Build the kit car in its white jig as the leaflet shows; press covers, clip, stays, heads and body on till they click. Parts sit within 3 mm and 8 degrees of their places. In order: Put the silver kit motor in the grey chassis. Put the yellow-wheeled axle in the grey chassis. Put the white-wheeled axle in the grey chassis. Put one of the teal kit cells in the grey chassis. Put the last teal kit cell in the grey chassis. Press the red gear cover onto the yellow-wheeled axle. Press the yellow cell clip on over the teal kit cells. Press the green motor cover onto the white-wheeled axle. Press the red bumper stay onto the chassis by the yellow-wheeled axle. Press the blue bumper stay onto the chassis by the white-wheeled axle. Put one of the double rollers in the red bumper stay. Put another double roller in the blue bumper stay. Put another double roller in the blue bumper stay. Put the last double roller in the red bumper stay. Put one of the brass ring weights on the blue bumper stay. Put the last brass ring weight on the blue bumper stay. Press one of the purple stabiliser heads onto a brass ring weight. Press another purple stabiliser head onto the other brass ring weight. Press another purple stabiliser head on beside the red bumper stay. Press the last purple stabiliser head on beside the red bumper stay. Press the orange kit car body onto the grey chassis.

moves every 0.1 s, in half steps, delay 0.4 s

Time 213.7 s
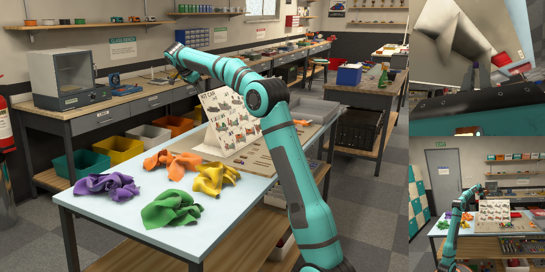C519 R497590652549583526453499588012

R637520472
R635544471
R629560473
R628568475
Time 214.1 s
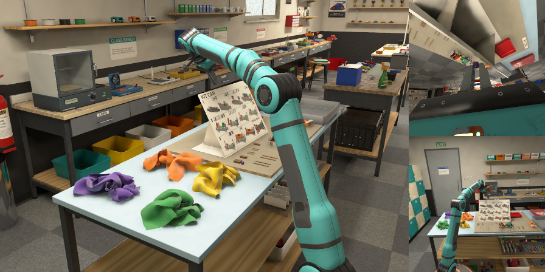C519 R514578650549583526453500588012

R627574478
R626576480
R621580485
R617586487
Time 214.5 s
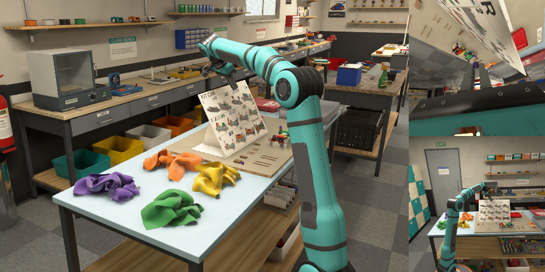C519 R536584646549583526453500588012

R612594489
R604602491
R590612493
R573622493
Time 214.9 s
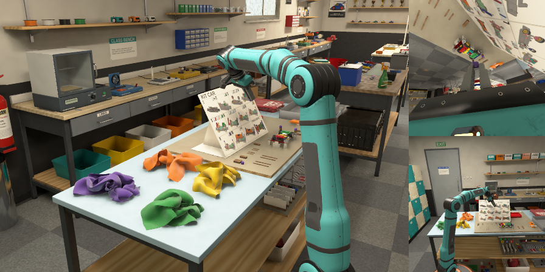C519 R555597644549583526453500588012

R555624495
R537616494
R522592496
R511568497
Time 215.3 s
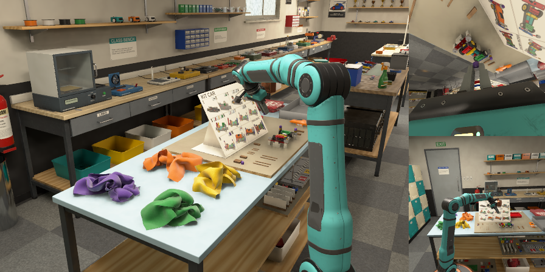C519 R571614643549583526453500588012

R505540496
R502522496500500500500
hold
hold
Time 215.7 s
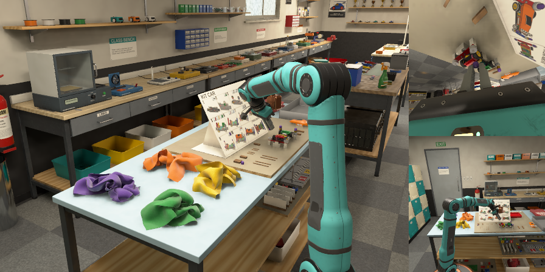C519 R577632643549583526453500589012

hold
hold
R503504499
R503512499
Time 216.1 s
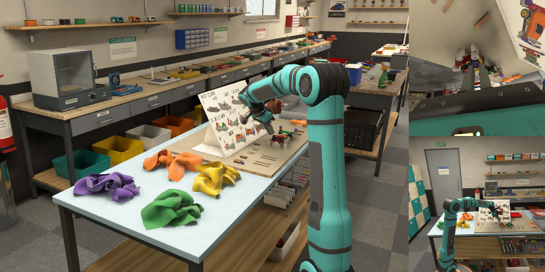C519 R577636643549583526453500589012

R503518499
R503516499
R501514498
R501512498
R501514498
R501514498
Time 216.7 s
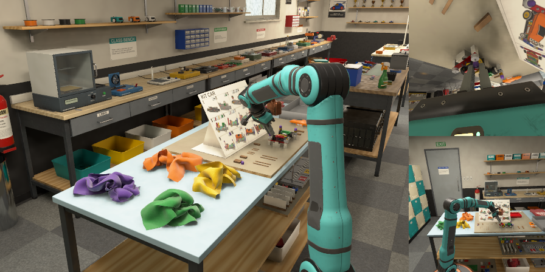C519 R577638643549583526453500589012

hold
hold
R502506496
R502502496
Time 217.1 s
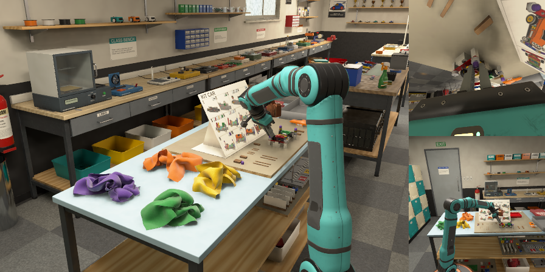C519 R577640643549583526453500588012

R502494496
R502490496
R502488496
hold
hold
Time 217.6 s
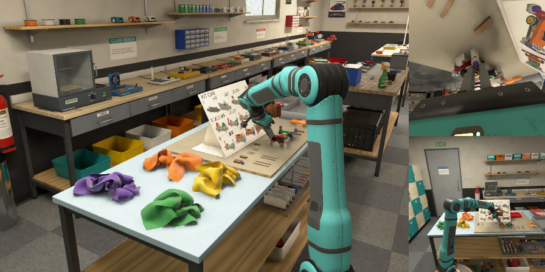C519 R577640643550583527453500588012

hold
R501496498
hold
hold
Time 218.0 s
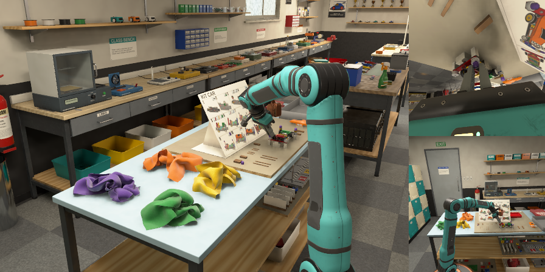C519 R577639643549583526453500588012

R501500498
R501504498
hold
R501502498500500500510
R501500498500500500508
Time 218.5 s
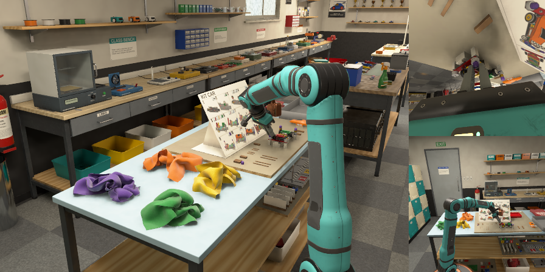C519 R577639643549583526453500588012

hold
hold
hold
hold
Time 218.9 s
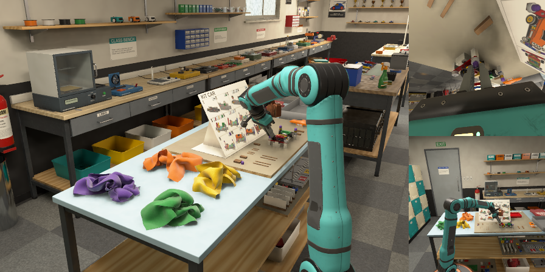C519 R577640643549583526453500588021

R502484496
R499472493498496499500
R486460475487480500500
R469460452470458500500
R450472426456436501500
R440486409447418502505
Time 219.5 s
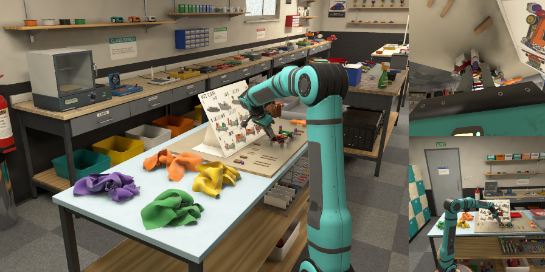C519 R577640643549583526453500588020

R433498400446408504500
R430504397446402506500
R427508394449398509500
R428510394451396511500
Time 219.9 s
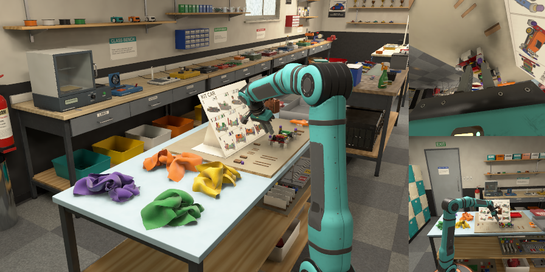C519 R574635638545586524439510578020

R428512394455394512500
R429514393460392514500
R427516394462392517500
R428518393467392520500
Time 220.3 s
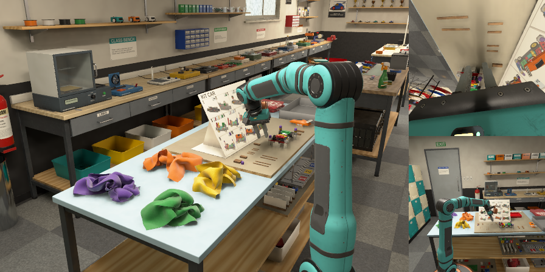C519 R563635622533593518409526533025

R431520396471394520500
R436520403476400522500
R449520419482418519500
R460518440488440516500
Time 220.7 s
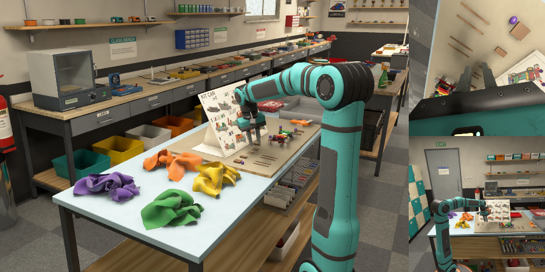C519 R552637606519598510406521472025

R476514463494464511500
R487510480
hold
hold
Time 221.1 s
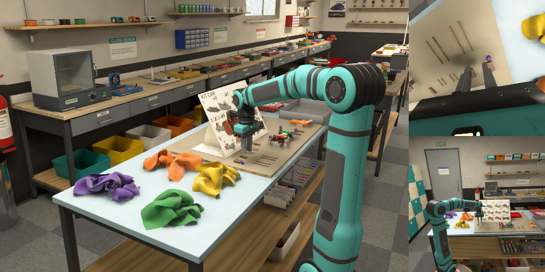C519 R541641591505600503434505425025

hold
hold
R501512497
R500528500500498500500
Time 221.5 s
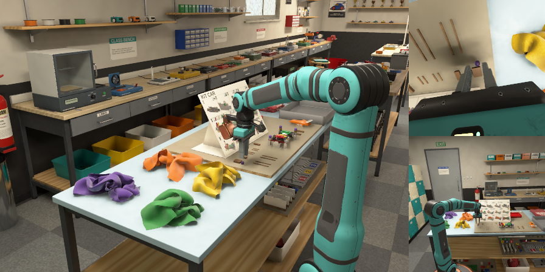C519 R538643586500600500447501415025

R500536500
R502536499
R501528497
R501520497
hold
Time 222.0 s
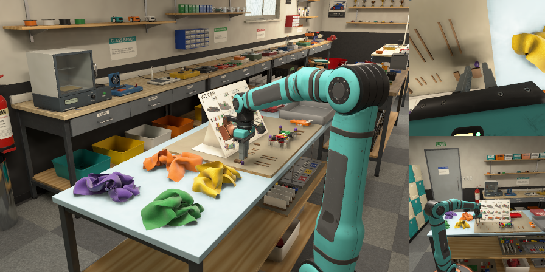C519 R538645586500600500447500415025

hold
hold
hold
R501498497500500500475
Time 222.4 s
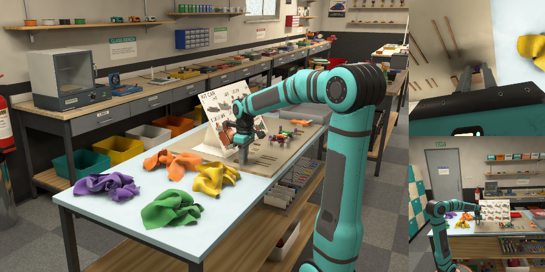C519 R538650586500600500448500415025

hold
hold
hold
hold
hold
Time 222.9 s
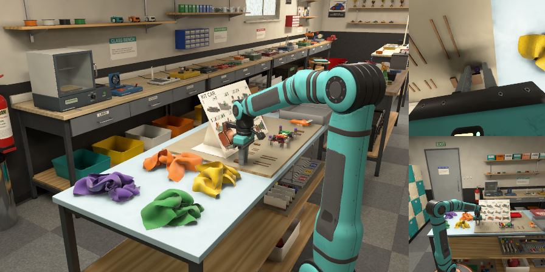C519 R538651587500600500448500415023

R501486497
R504472500
R516456511500504500500
R535446526500508500500
R560448548500514500500
R584456565500520500500
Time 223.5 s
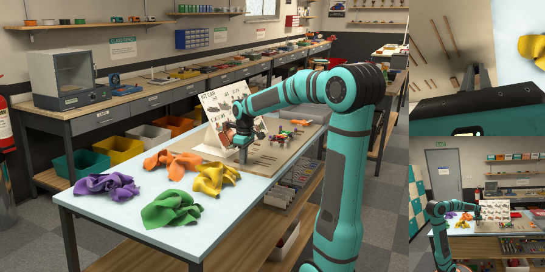C519 R538650586500600500448500415012

R598466576500522500500
R605472583500524500500
R608476584502524499500
R609480584502524499500
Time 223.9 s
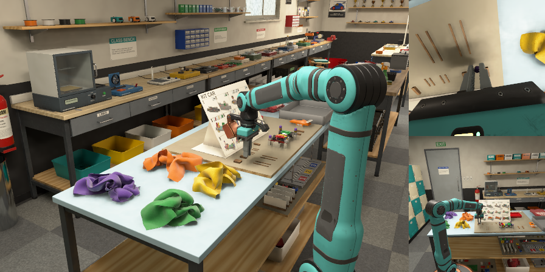C519 R544643591500600500444500417012

R608482586500524497500
R610484587500524497500
R611486587500524497500
R610490585501524499500
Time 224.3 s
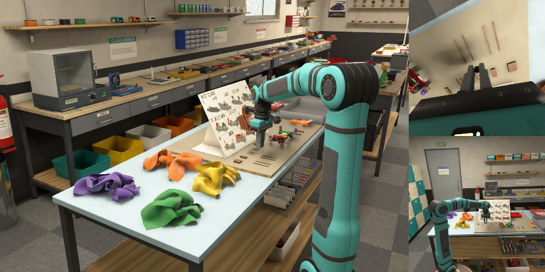C519 R560639604499600500434499425012

R604494579501524499500
R592498571501520498500
R573502557501516498500
R552506541501512498500
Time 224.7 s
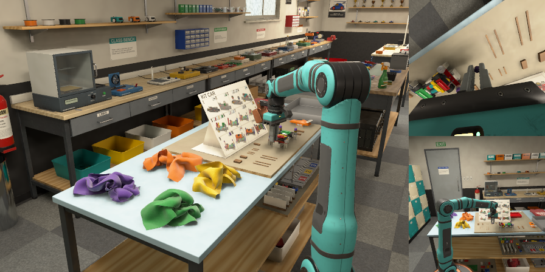C519 R576636618499600499424499435012

R531506522
hold
R506502502
hold
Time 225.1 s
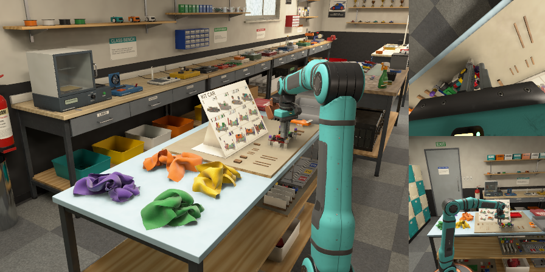C519 R590636629500600500418499443012

R501498498
hold
hold
R501506498
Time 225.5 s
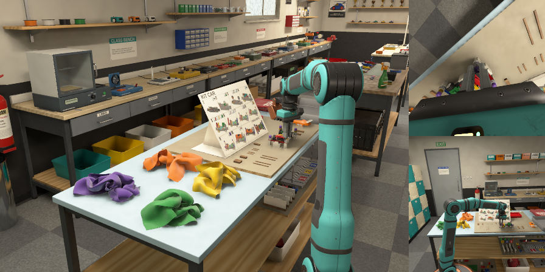C519 R593638631500600500416500445012

R501514498
R501518498
R501516498
R501514498
R501514498
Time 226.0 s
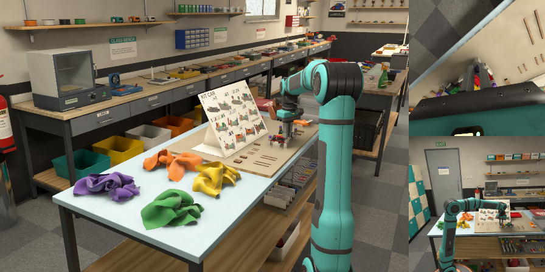C519 R593638632500600500416500445012

R501514498
R501514498
hold
hold
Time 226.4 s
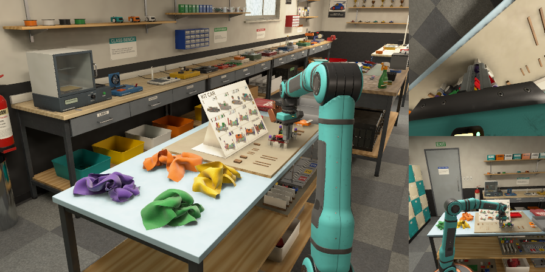C519 R593641632500600500416500445012

R501506498
R501500498
R501494498
R501490498
R501488498
hold
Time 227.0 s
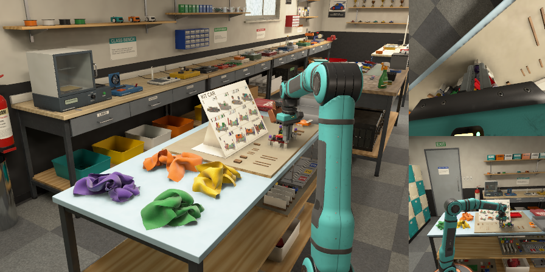C519 R593642632500600500416500445012

hold
hold
hold
R499500497
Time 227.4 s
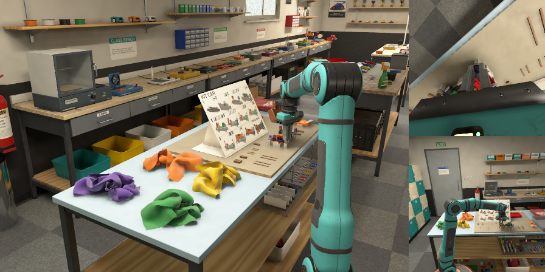C519 R593641632500600500416500445012

R501504498
hold
R501502498500500500510
R501500498500500500508
hold
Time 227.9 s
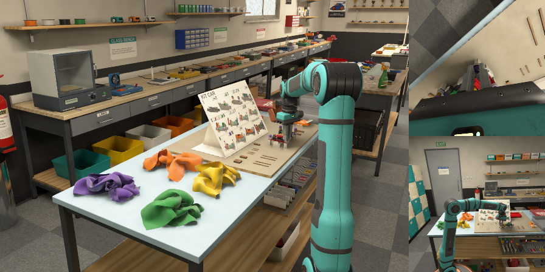C519 R593641632500600500416500445012

hold
hold
hold
R499484497
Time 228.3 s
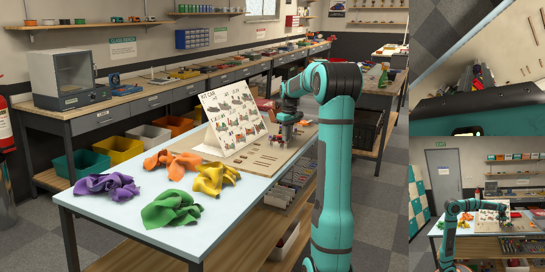C519 R593642632500600500416500445020

R502472501502504501500
R510454518502518501500
R521448540500538500500
R534454571500566500500
R544470590500586500540
R552484606500600500540
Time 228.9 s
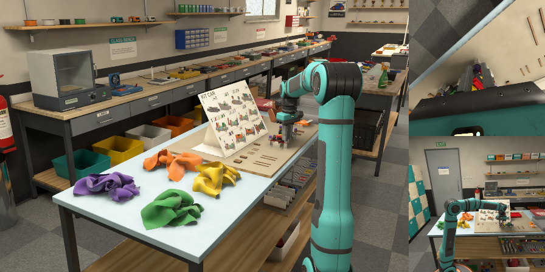C519 R593640632500600500416500445020

R555492610500604500534
R555496614500606498500
R555498614500608498500
R556500613502608498500
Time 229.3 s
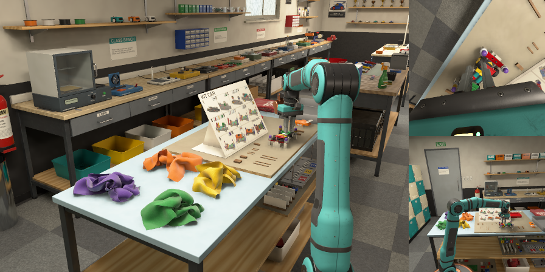C519 R597633641500600500404500471028

R557502615502608499500
R555504613502608499500
R556506614502608499500
R556508614501608499500
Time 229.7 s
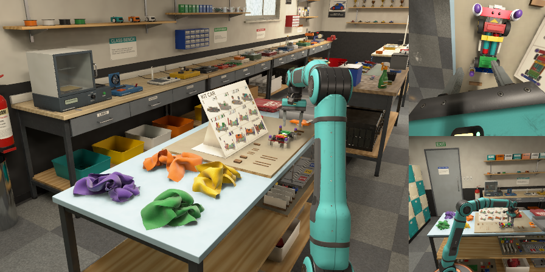C519 R606633659500600499404500528062

R554510613501608498500
R554512615500608500500
R554512614500608500500
R556516613500608500500
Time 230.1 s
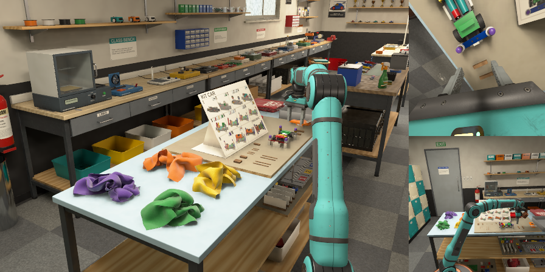C519 R614633677500600500436500577062

R555518612502606500500
R551520608502602500500
R548524599502594500500
R537524578500574500500
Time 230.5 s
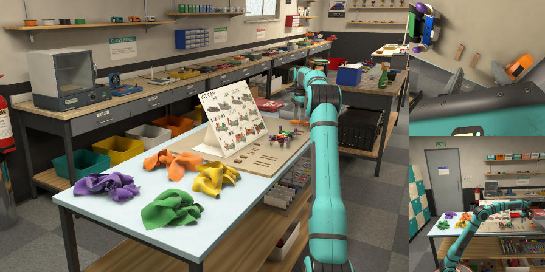C519 R623635695500600500490500599062

R529522553500552500500
R516516528500530500500
R508508511
R503502503
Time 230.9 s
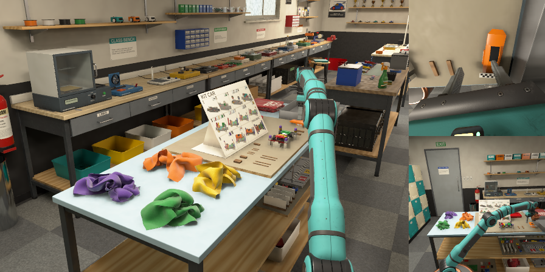C519 R631639713500600500545500590062

R501502502500502500500
R502500499
hold
hold
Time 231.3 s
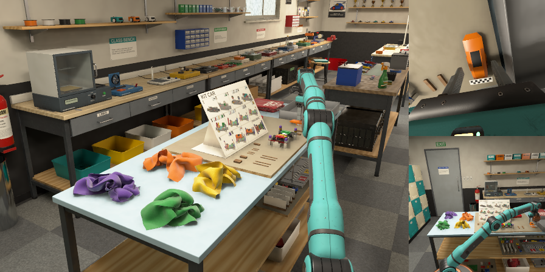C519 R634642720500600500564500577062

hold
R499510496
R500524494501502502500
R500534494
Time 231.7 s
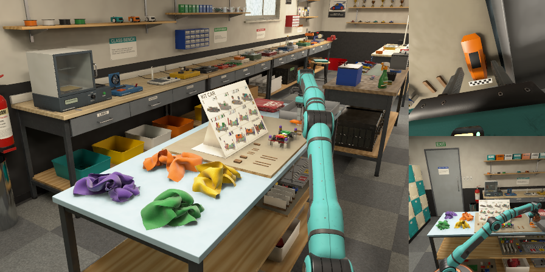C519 R635643721500600500565500576062

R502534496
R502526496
R500516497
hold
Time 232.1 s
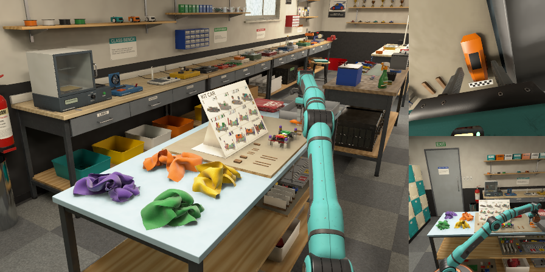C519 R634645720500600500565500576062

R500500497
hold
hold
R500498497500500500460
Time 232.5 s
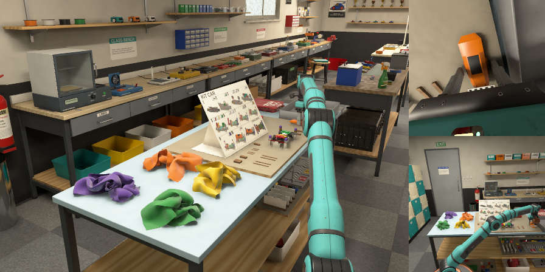C519 R635650720500600500565500576062

R500498497500500500460
R500496497500500500460
R500496497500500500490
R500496497500500500490
R502496496500500500490
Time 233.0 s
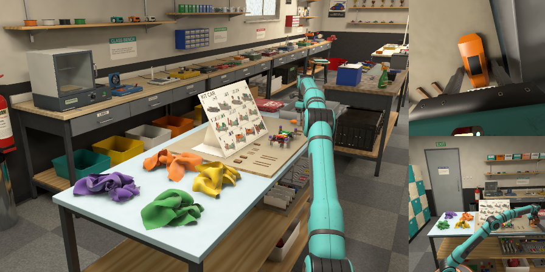C519 R635650720500600500565500576061

hold
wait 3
R500486497
R499470496
R495444488502494499500
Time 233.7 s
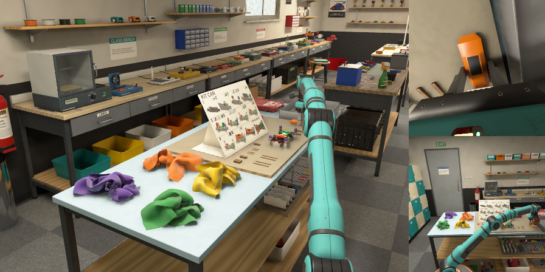C519 R635650720500600500565500576047

R488422476502484499500
R471416448500464500500
R454422421500444500500
R441438400500428500500
R434450386500418500500
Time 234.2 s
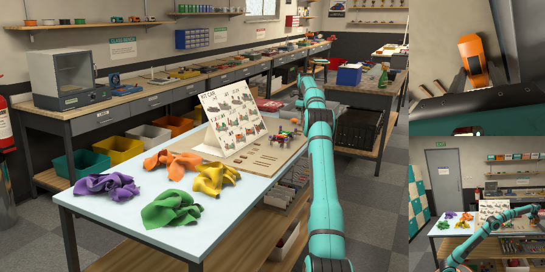C519 R634647720500600500565500576047

R430464380500414500500
R429472379500412500500
R427478377500410500500
R429484376500410500500
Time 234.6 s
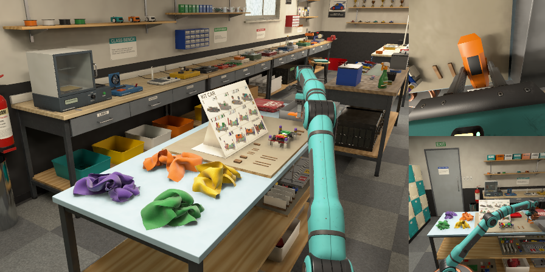C519 R628635710500600500544500590047

R429488376500410500500
R427494376500410500500
R429498374498410499500
R428504377497412501500
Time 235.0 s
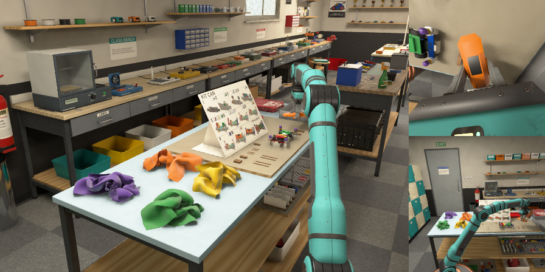C519 R617630692500600500498500600047

R433510384499416502500
R442516397499426502500
R457520424500444500500
R473522450500464500500
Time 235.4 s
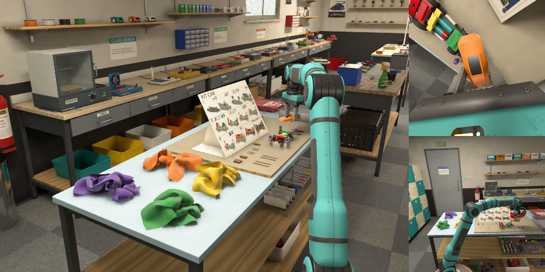C519 R606630673501600500451500587047

R485520473
R494512487
hold
hold
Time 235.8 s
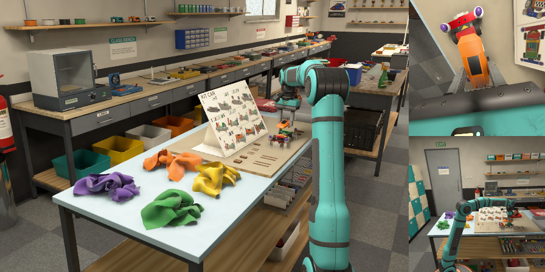C519 R596632656501600500419501559047

hold
hold
R502506499500498500500
R502516499
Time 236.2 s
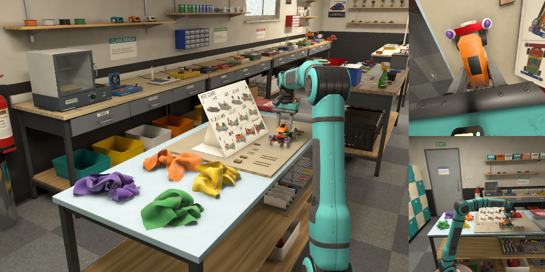C519 R594635654500600500415501553047

R502522499
R501520497
R501516497
R501512497
R501514497
